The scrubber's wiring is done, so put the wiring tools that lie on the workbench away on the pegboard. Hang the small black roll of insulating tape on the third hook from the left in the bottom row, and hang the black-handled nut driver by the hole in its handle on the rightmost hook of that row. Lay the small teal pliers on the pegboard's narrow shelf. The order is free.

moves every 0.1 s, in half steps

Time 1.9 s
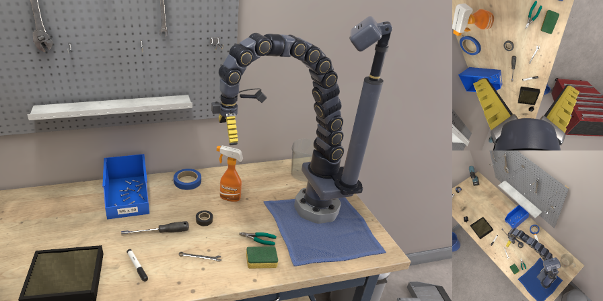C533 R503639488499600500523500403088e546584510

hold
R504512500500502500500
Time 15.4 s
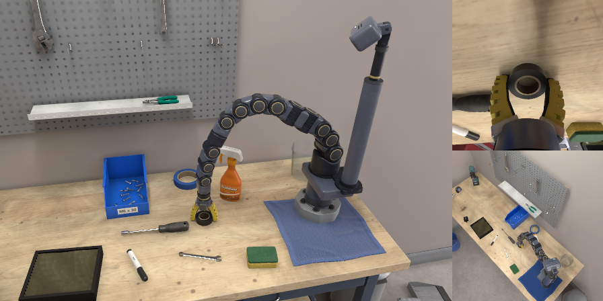C533 R484742514500600500600500498056e503647521

R500500500500500500490
R500498500500500500490
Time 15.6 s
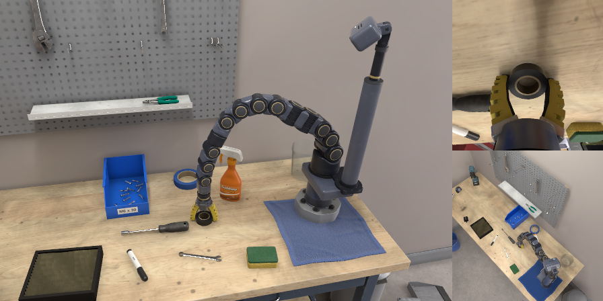C533 R484742514500600500600500498057e503647521

hold
hold
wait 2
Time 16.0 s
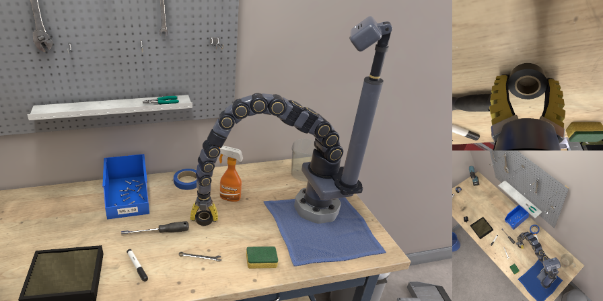C533 R484741514500600500600500498057e503647521

R500478500
R500450500
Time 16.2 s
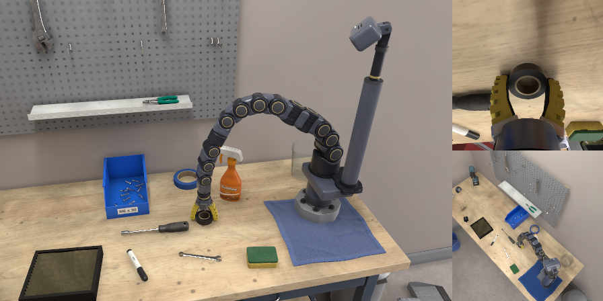C533 R484740514500600500600500498057e503645521

R497420501
R493400502502498501500
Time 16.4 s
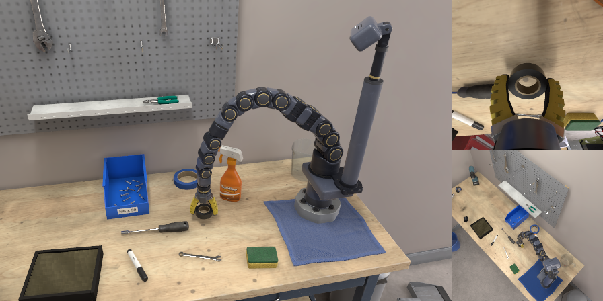C533 R484731514499600500600501498057e506638522

R488390508508496501500
R478386513514494503500
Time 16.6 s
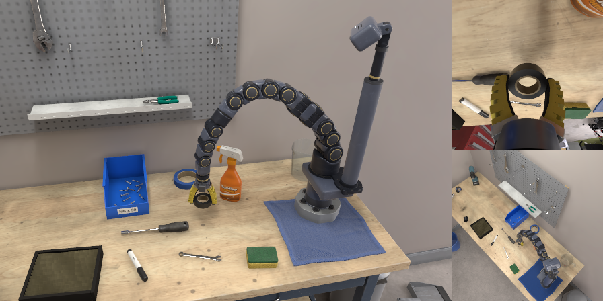C533 R483719515499600503600501499057e509628523

R469386518517492505500
R463388522522490504500
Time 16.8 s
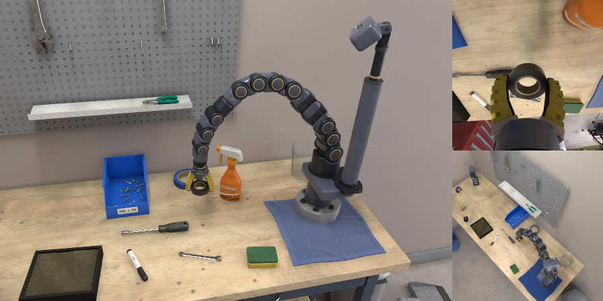C533 R479706517497600509600503502057e512620522

R459388523524490505500
R459390523525490508500
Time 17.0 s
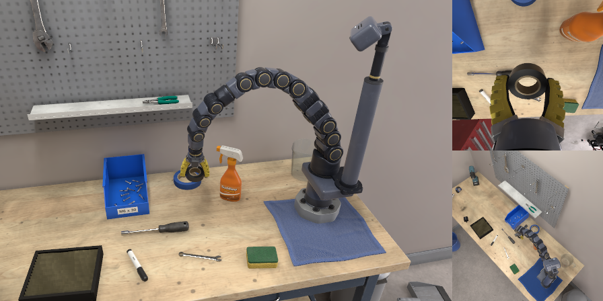C533 R475693519494598517600505506057e515613520

R461392523527490508500
R460390525529488507500
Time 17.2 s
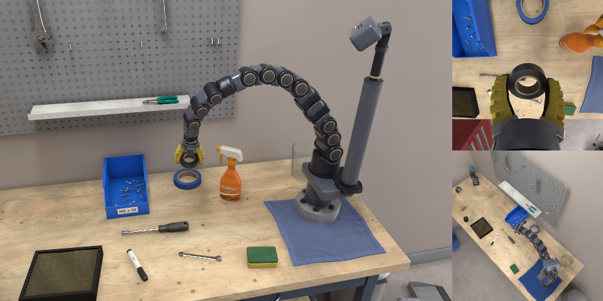C533 R471681522490596527599508510057e517608517

R460390525533486509500
R458390524536484512500
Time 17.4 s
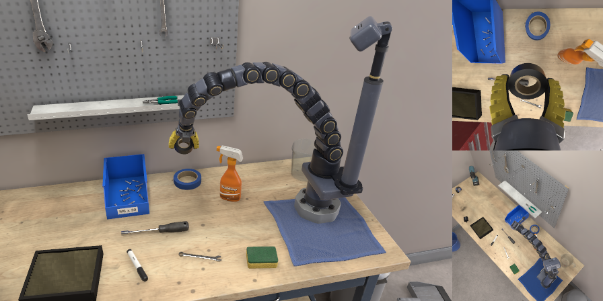C533 R467668524485591538598509517057e518605514

R458390524542482514500
R461392523544482513500
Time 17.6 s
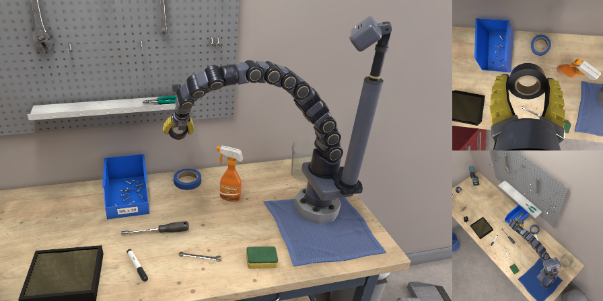C533 R462656527478584550596511525056e519602511

R462396521546480514500
R465402523548480514500
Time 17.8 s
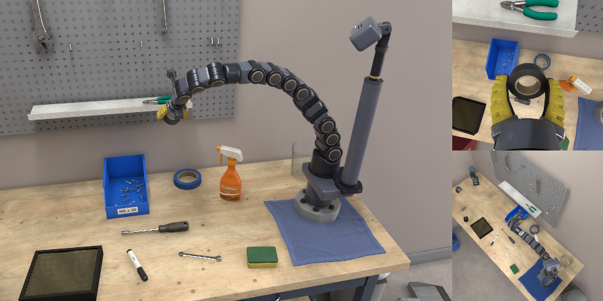C533 R458644529470573562594510533056e520602507

R466404521548480514500
R466404521546480514500
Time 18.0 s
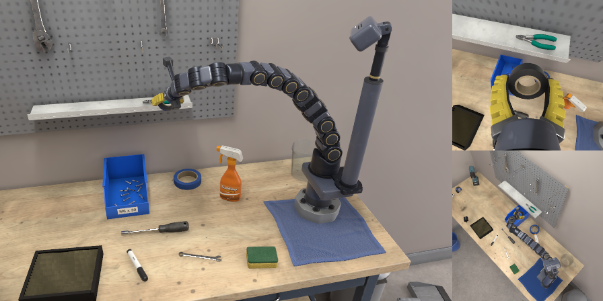C533 R455634532461558571590509542056e521602505

R466406521546480514500
R465408523544482513500
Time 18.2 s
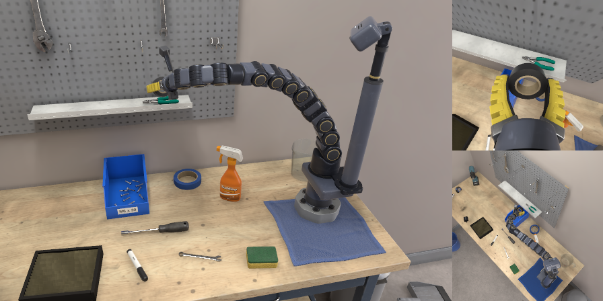C533 R451623534453543577586505550056e522602504

R466416527532486511500
R466428532521490506500
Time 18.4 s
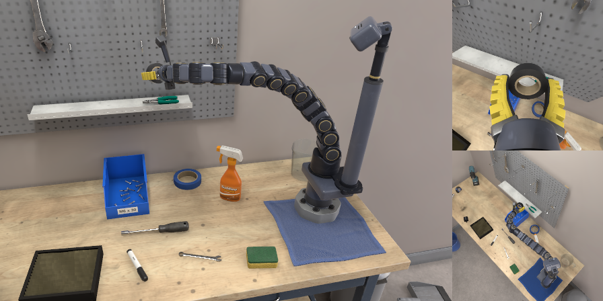C533 R447614537447531579584502555056e521602505

R472448532512494503500
R482466525
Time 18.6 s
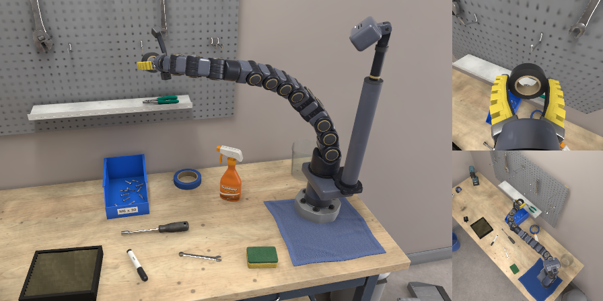C533 R444607540445526579582500557056e518603508

R490486513
hold
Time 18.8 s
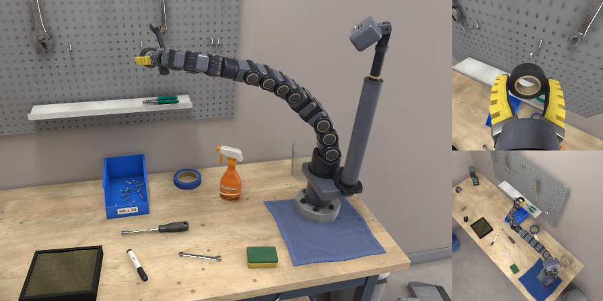C533 R443605542445526579582499557056e517603510

R500500500
hold
hold
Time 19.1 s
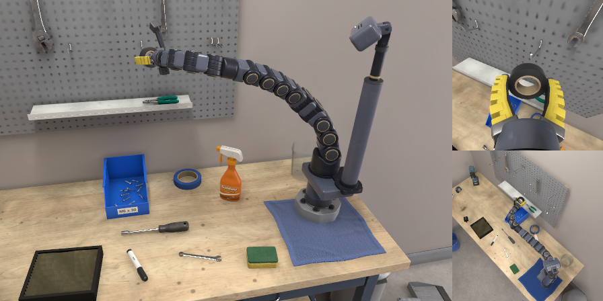C533 R443605542445526579582500557056e517603510

R487498516501500503500
R477494532503500503500
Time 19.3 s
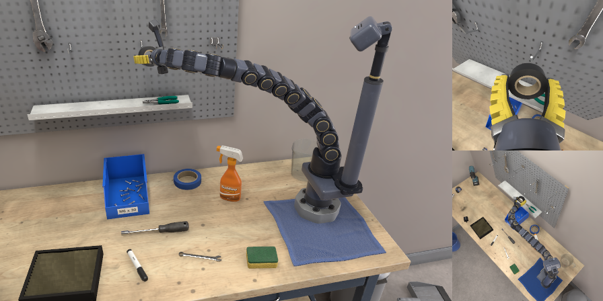C533 R441605545445525580582500557056e516604510

R471496540504500501500
R471496540505500504500
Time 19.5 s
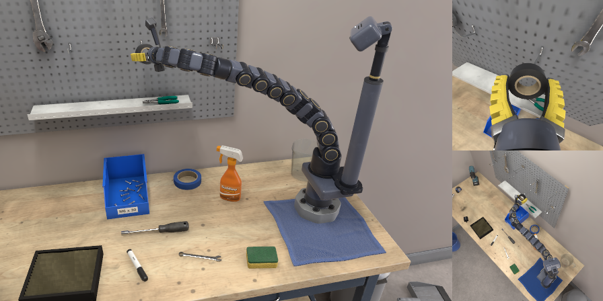C533 R438605549445524580582500557056e513606513

R478498541507500505500
R483504538507500505500
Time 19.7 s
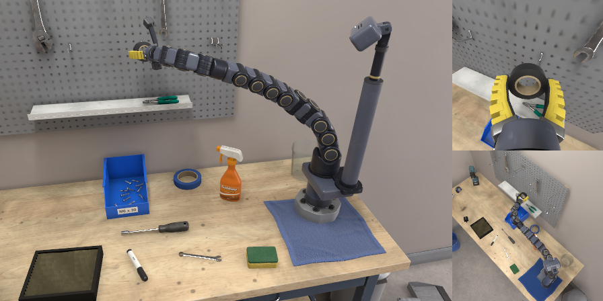C533 R436605554445521581582500557056e510608516

R489506534509500506500
R491510533509498506500
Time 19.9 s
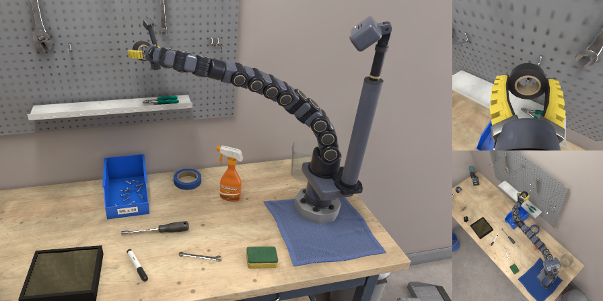C533 R434605557444516581582500557056e509608518

R495512530509500506500
R494516526507500505500
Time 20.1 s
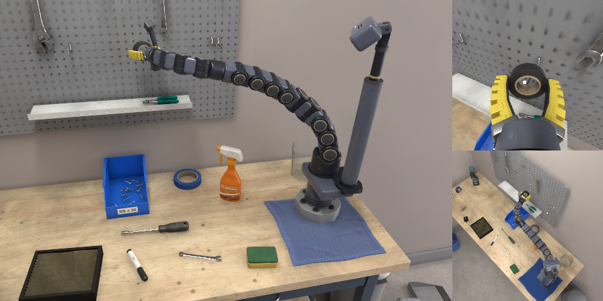C533 R434607560444513582582499557056e510608521

R494516521507500505500
R496518520507500505500
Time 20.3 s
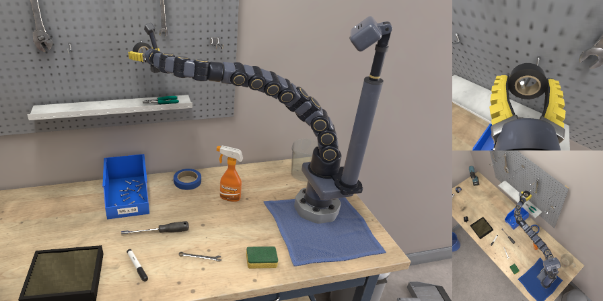C533 R433609563444510582582500557056e510609522

R498518516507500505500
R498514510505500504500
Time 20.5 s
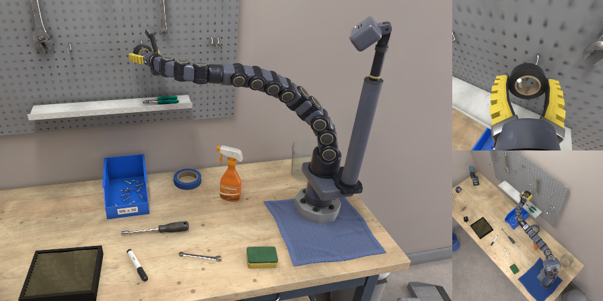C533 R433611564443507582582500557056e510610523

R499506504
R499504502
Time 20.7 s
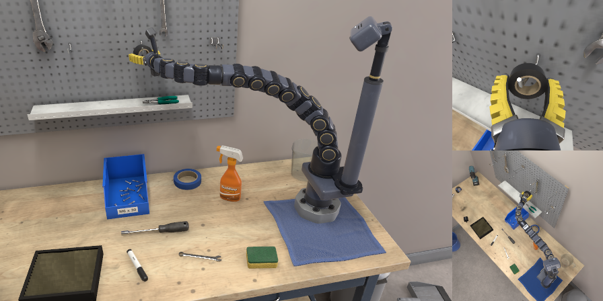C533 R433611564443506582582500557056e510611523

R501504503500500500500
hold
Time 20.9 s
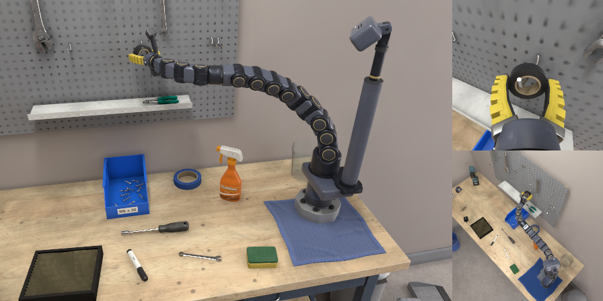C533 R433611564443505582582500557056e510611523

hold
R500500500500500500500
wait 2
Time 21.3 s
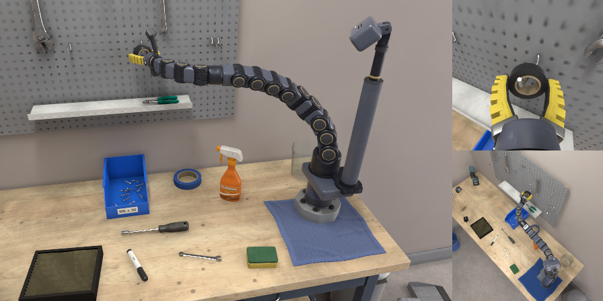C533 R432611564443505582582500557056e510611523

hold
R500500500500500500523
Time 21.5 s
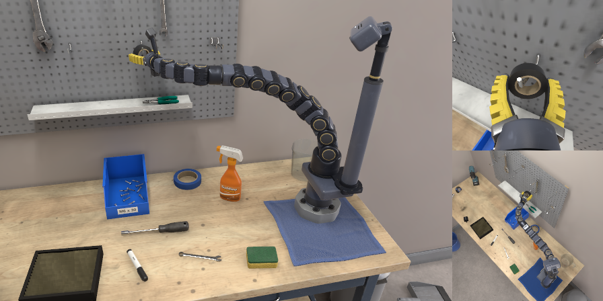C533 R433611564443505582582500557058e510611523

hold
hold
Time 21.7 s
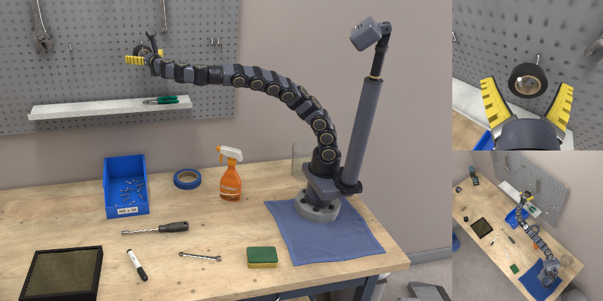C533 R432611564443505582582500557081e510611523

hold
hold
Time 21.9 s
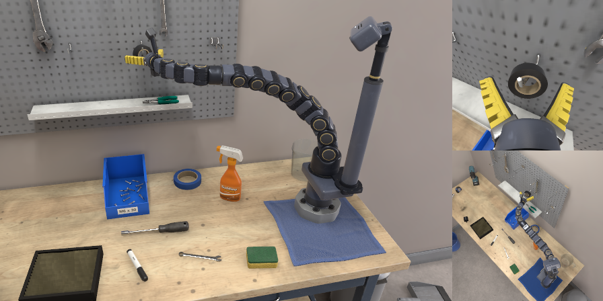C533 R432611564443505582582500557082e510611523

hold
R515500482
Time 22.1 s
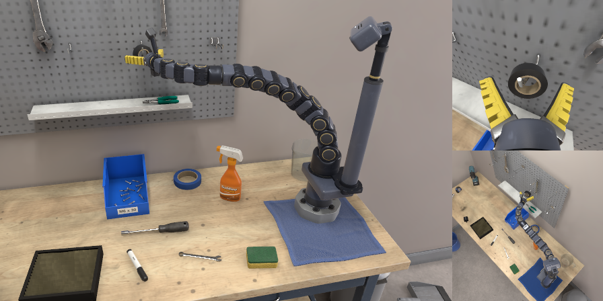C533 R433611564443505582582500557082e510611523

R531498460
R543496439500502500500
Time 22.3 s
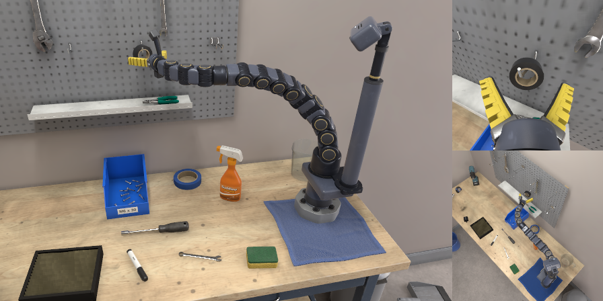C533 R437611559443505582582500557082e513609520

R550500427497502501497
R553512424491506507500
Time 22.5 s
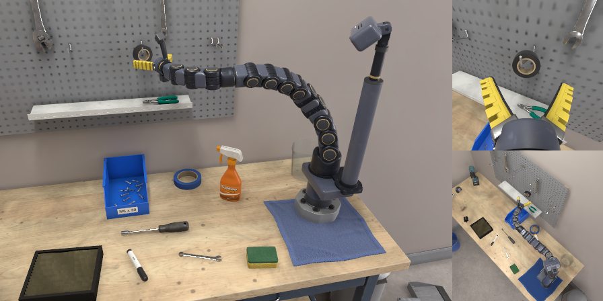C533 R443611550444506582583502556080e518606513

R550528427482512512492
R543548446474520518500
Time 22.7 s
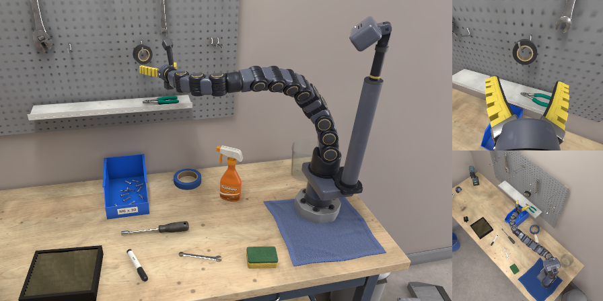C533 R448615543448509585585511552074e522606506

R531562460467526524494
R525570469464528527500
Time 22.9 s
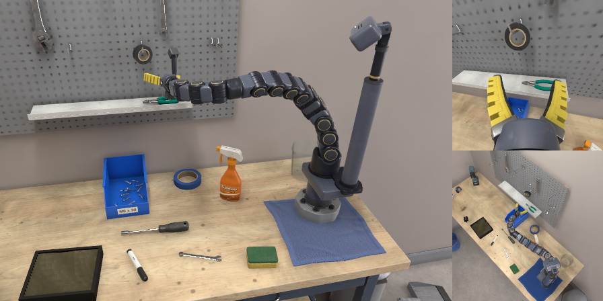C533 R451622539455516588588526540069e522609502

R524572473464528527494
R524572471464528527500
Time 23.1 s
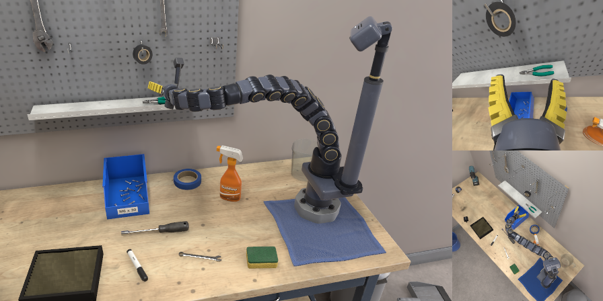C533 R454631536462524589588539527065e520611500

R524570471461528528493
R524572473461528528500
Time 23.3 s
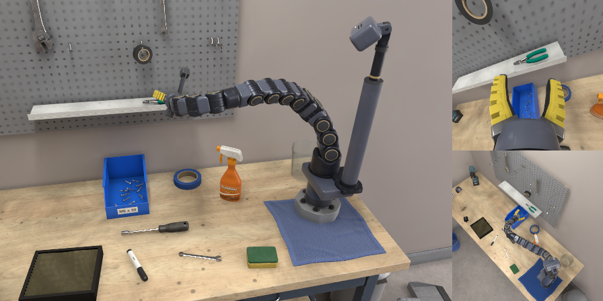C533 R457638533468534589585551511060e519613498

R522574472464528527495
R522576470463528524500
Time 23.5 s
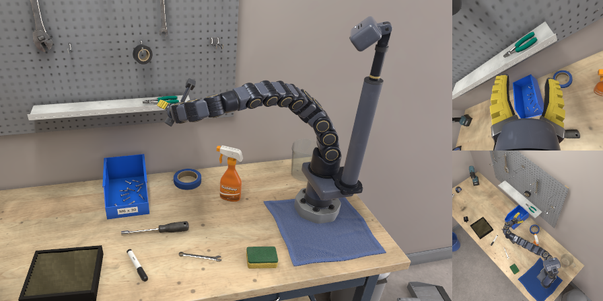C533 R459647529474544586580560494056e518615497

R521576469462530521495
R517578468460532519500
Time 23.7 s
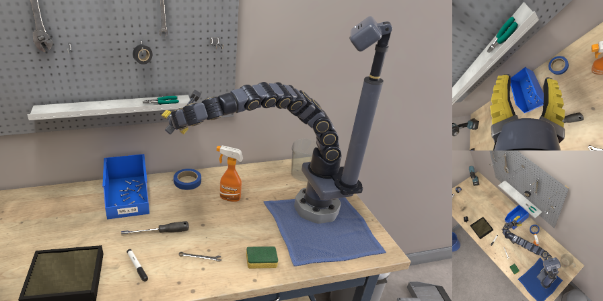C533 R461656526480554581573563476053e517616496

R514582465462532515496
R510584463459532512500
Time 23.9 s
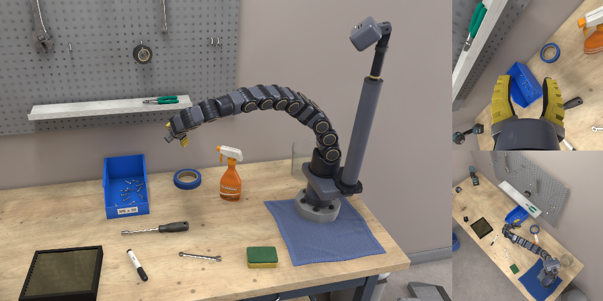C533 R463665522486565575566562458051e515618497

R508586464458534509497
R506588464459534506500
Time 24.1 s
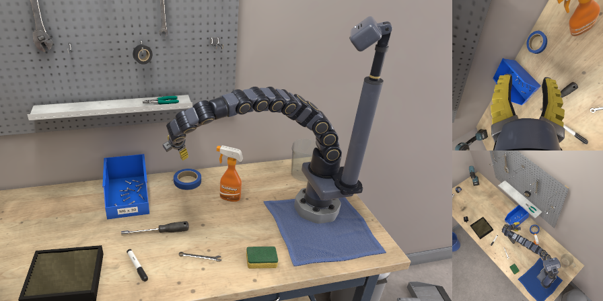C533 R463674518493576564557556440049e511620498

R505586461461532502500
R502590462458534497500
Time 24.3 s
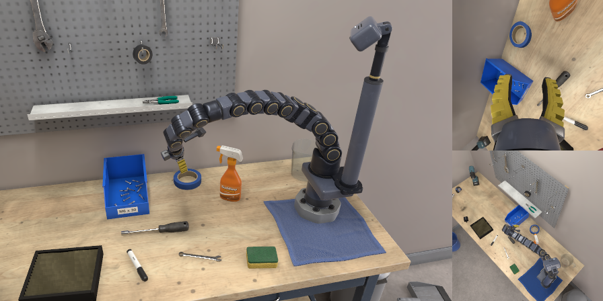C533 R464684513501585552549545426049e508624500

R497588463457532494500
R497588463458532497500
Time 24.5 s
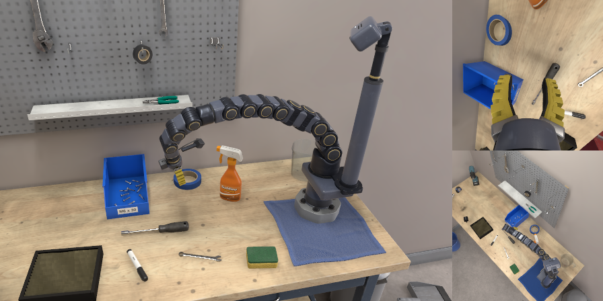C533 R463694510508592537540531414049e503628503

R498590461458532497500
R496586462459532495500
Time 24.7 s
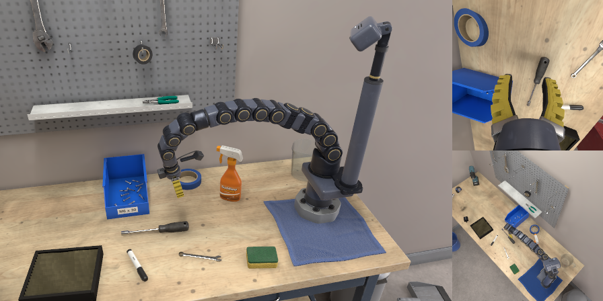C533 R463704505513597521529517406049e499633506

R497586464462528494500
R494586476474520496500
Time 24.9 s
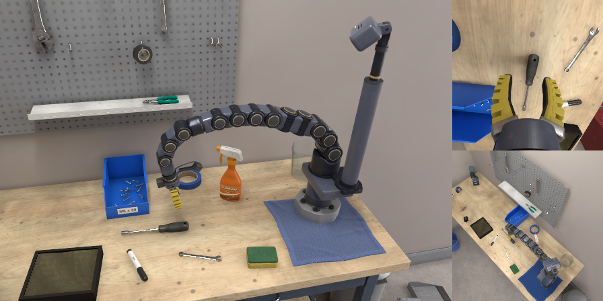C533 R462714502517598507520503402049e496640509

R491584486486512497500
R492568493495504496500
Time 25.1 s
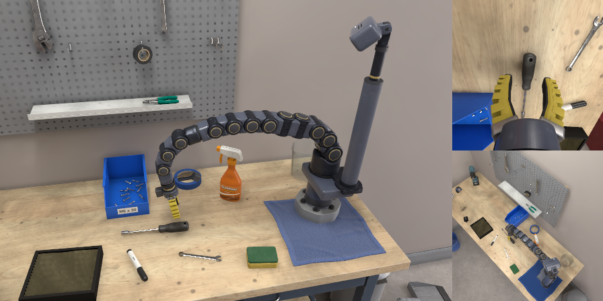C533 R461722500519598503516499401049e493648510

R494546498
R496522500
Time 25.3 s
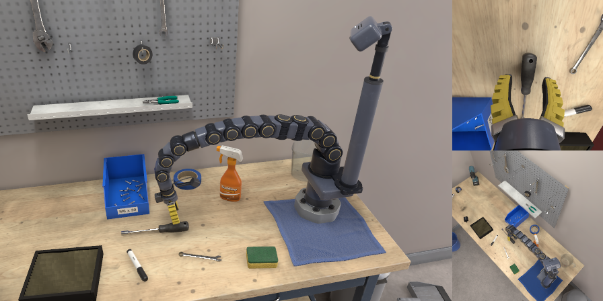C533 R461727500519598502517499401049e492653510

R499506502500500500500
hold
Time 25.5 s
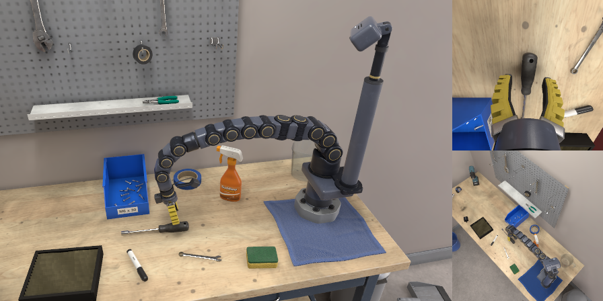C533 R461727500520598502517499401049e492654510

R500500500
hold
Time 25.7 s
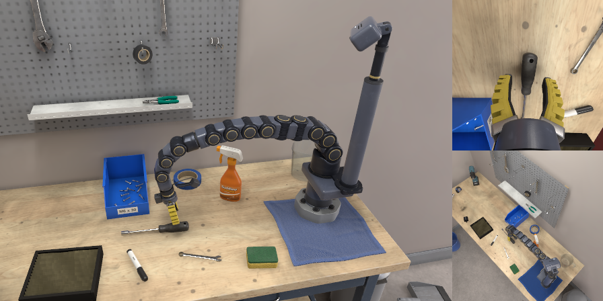C533 R461727500519598502517499401049e492654510

hold
hold
R499520497501500496500
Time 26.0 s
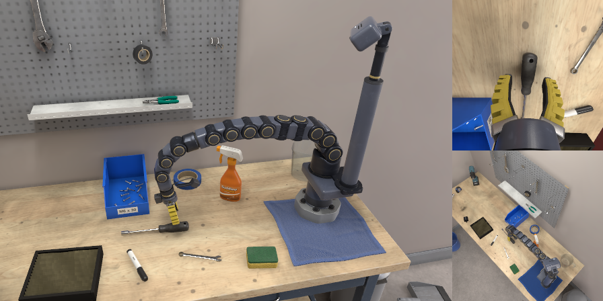C533 R461727500519598502517499401049e492654510

R498542493500500494500
R498554493500500494500
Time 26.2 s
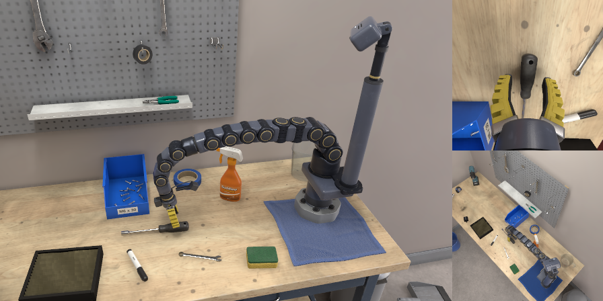C533 R461732500522597503517499401049e491660509

R493554495502500494500
R496546499502500494500
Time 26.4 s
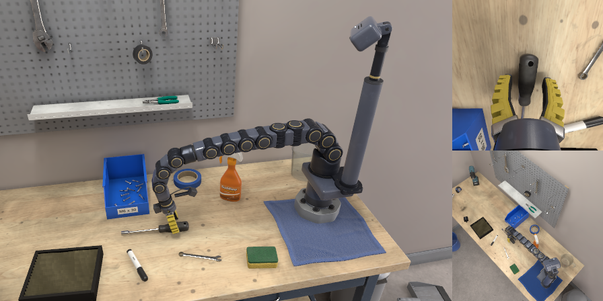C533 R460737499525597504516499401049e490668508

R498530499501500496500
R500514500
